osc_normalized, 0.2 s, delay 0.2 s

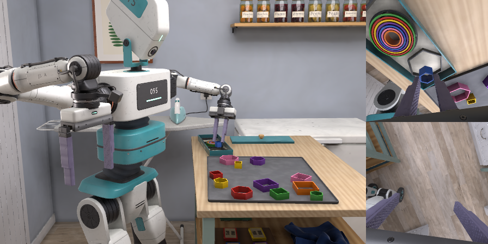R 308 -523 1096, 0 0 -100, 0 -100 0, 128. L 188 501 927, 6 -45 -89, 99 13 0, 32. Base. Camera 975 -1213 1418, -49 85 -21, 87 50 -1

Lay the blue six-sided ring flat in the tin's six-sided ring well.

[0.000, 0.000, 0.000, 0.000, 0.000, 0.000, -1.00, -0.001, 0.000, -0.082, 0.000, 0.000, 0.000, 0.57, 0.000, 0.000, 0.000]
